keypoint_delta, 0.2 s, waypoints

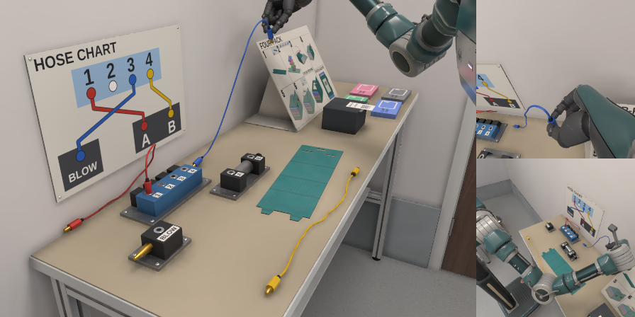R 87 165 1158, -37 77 -53, -79 3 61, 1, tips 15 36 123, 16 60 125, 7 45 63, -11 43 56, -22 42 51. Base. Camera 488, 0 43 90, 100 0 0

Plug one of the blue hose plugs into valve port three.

R506482509482481488490481482t501511496i502489496m500500500r500500500l501499500 B500500500
